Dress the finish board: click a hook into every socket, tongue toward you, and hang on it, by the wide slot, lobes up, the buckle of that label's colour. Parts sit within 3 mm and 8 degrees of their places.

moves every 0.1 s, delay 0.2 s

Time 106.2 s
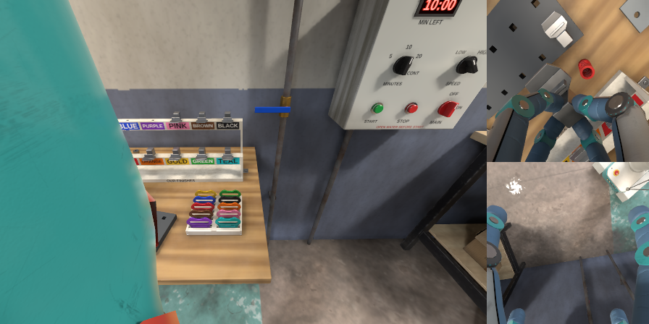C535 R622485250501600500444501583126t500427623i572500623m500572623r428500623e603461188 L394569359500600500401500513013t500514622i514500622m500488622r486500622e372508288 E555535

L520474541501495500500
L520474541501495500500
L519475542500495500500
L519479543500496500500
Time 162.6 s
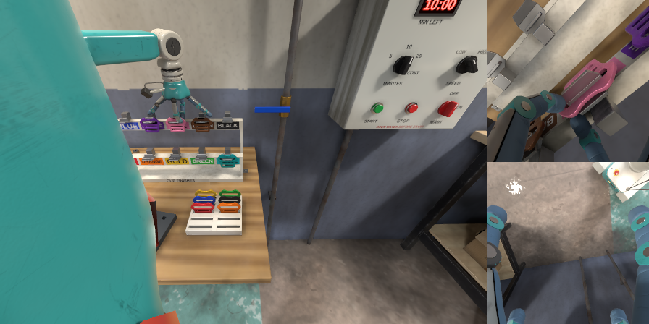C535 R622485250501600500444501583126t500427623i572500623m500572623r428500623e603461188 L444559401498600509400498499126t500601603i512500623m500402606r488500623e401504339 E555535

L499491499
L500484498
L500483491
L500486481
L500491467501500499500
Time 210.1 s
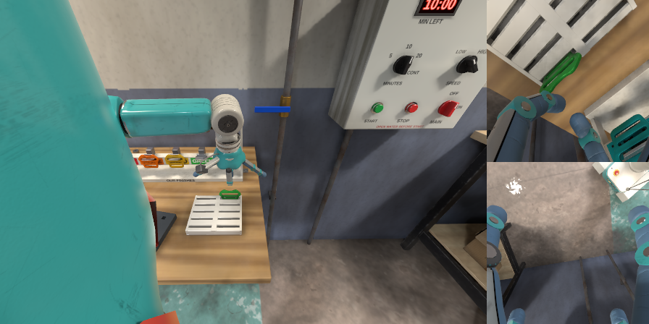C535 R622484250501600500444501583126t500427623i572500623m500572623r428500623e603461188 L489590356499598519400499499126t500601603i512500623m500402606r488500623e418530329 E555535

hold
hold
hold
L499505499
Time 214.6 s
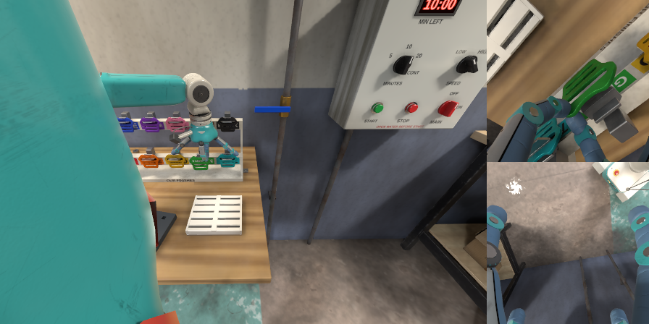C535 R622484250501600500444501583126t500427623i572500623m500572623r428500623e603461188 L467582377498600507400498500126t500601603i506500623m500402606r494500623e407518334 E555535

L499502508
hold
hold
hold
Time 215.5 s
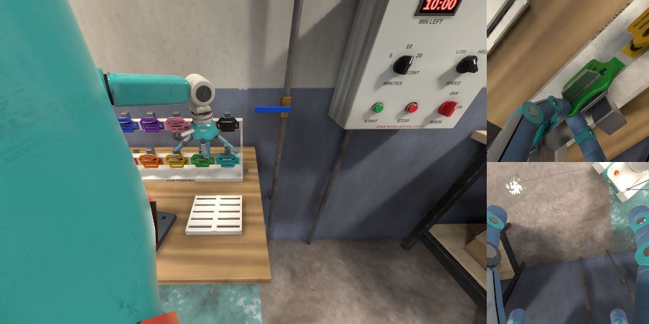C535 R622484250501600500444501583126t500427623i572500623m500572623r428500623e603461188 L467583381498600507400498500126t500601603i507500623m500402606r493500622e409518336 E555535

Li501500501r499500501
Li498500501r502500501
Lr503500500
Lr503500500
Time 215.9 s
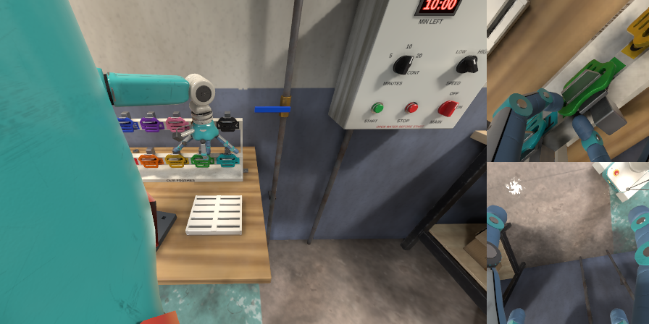C535 R622484250501600500444501583126t500427623i572500623m500572623r428500623e603461188 L467583381498600507400498500126t500601603i515500623m500402606r485500623e409518336 E555535

hold
Li499500500
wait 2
L500489499
L500481497
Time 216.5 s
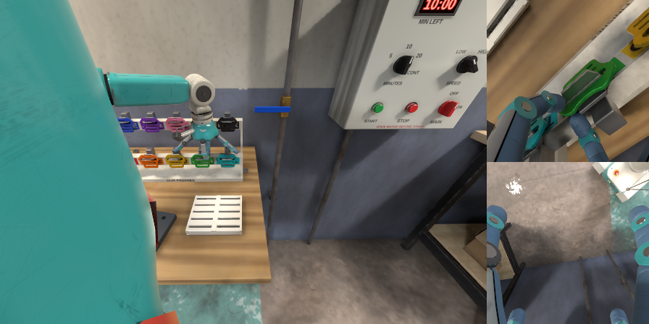C535 R622484250501600500444501583126t500427623i572500623m500572623r428500623e603461188 L467583381498600507400498500126t500601603i512500623m500402606r488500623e409517336 E555535

L500482487
L500487476
L499491474
L500495479
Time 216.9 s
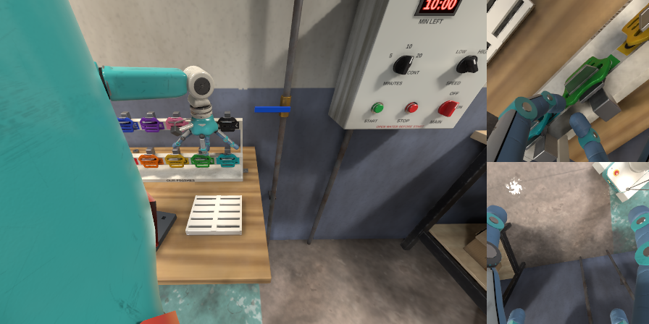C535 R622484250501600500444501583126t500427623i572500623m500572623r428500623e603461187 L467578379498600507400498500126t500601603i512500623m500402606r488500623e407515336 E555535

L500498488
hold
hold
hold
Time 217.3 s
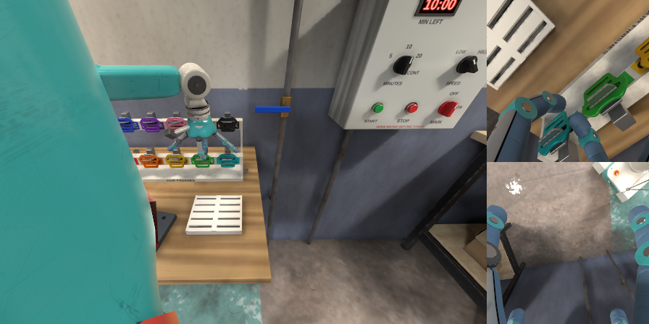C535 R622484250501600500444501583126t500427623i572500623m500572623r428500623e603461188 L467576370498600507400498500126t500601603i512500623m500402606r488500623e403515333 E555535

L493496497t500483513i514500501m500524514r486500501
L484492495t500462520i530500500m500538517r470500500
L473488492t500463516
L463485488t500472507m500521504e468483483
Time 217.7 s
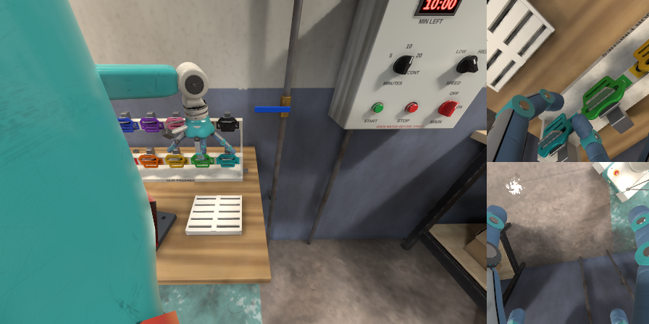C535 R622484250501600500444501583126t500427623i572500623m500572623r428500623e603461187 L465575370498600507400498500126t500592612i518500624m500413615r482500624e402515333 E555535

L457483486t500481501m500514501e464479477
L454481485t500484500m500513500e464476474
L453480485t500486500m500512500e465474471
L453481485t500495500m500512500e468477467
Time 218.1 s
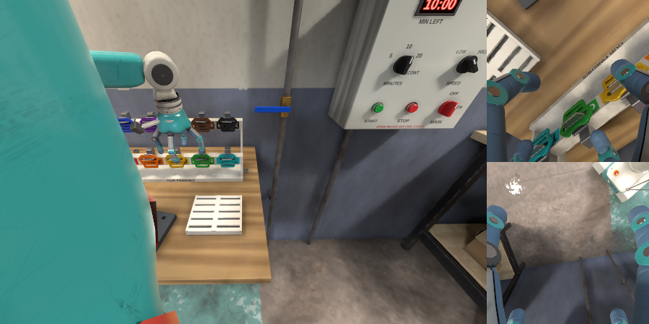C535 R622484250501600500444501583126t500427623i572500623m500572623r428500623e603461188 L448569365499600507400499500096t500553623i541500624m500444623r459500623e389507326 E555535

L453481485t500497500m500505500
L453482485t500497500m500505500
L453481485i495500499m500504500r505500499e480495454
L452481485500500501500t500490498i485500497m500515498r515500497e488512449
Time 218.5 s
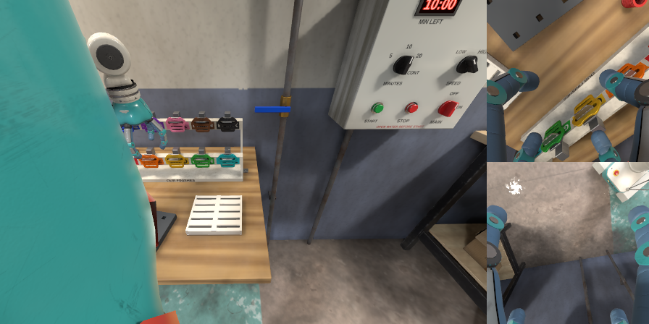C535 R622484250501600499444501583126t500427623i572500623m500572623r428500623e603461188 L428561358499600507400499500076t500544623i542500623m500455623r458500623e374496311 E555535

L452481485t500499500i501500500m500502500r499500500e494519449
L453482485t500502500e499519454
L457483486e502516462
L462485488e502508471
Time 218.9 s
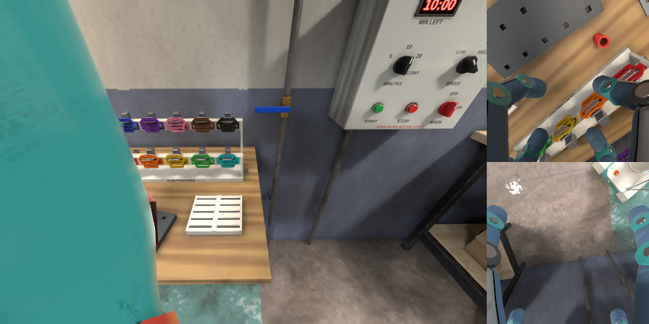C535 R622484250501600500444501583126t500427623i572500623m500572623r428500623e603461188 L407553352499600507400499500063t500539623i536500623m500462623r464500622e368498290 E555535

L472489491e502506481
L481493494m500499500e504509489
L491496497e504507497
hold
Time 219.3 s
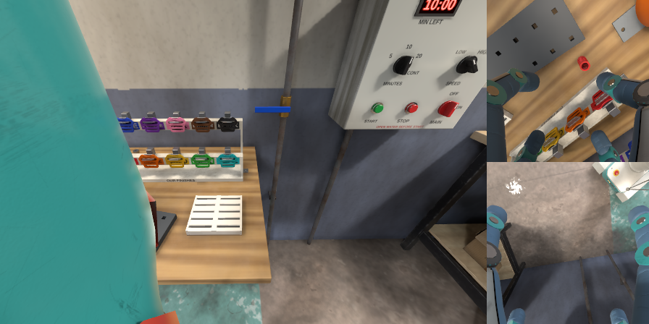C535 R622484250501600500444501583126t500427623i572500623m500572623r428500623e603461188 L392547348499600507400499500069t500542623i541500623m500459623r459500623e369503277 E555535

hold
hold
hold
L500499500
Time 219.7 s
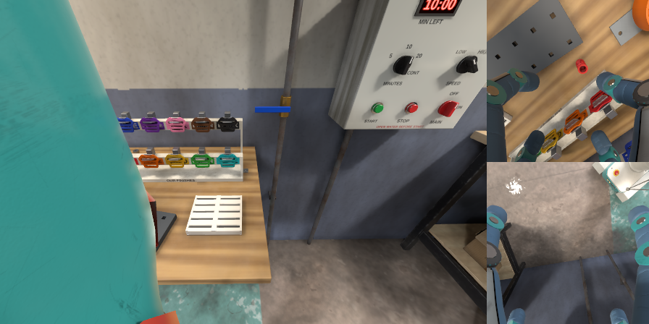C535 R622484250501600500444501583126t500427623i572500623m500572623r428500623e603461188 L391547347498600507400498500070t500542623i541500623m500459623r459500623e369505275 E555535

hold
hold
hold
hold
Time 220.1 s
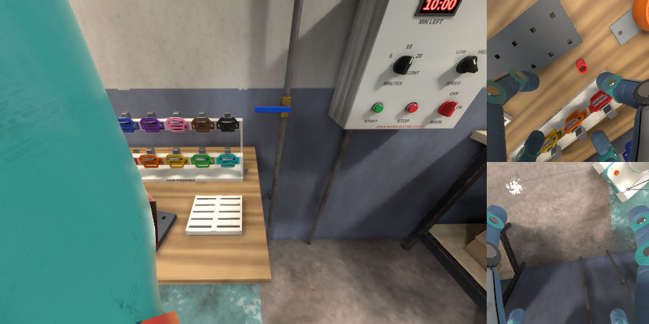C535 R622484250501600500444501583126t500427623i572500623m500572623r428500623e603461188 L391547347498600507400498500070t500542623i541500623m500459623r459500623e369505275 E555535

done
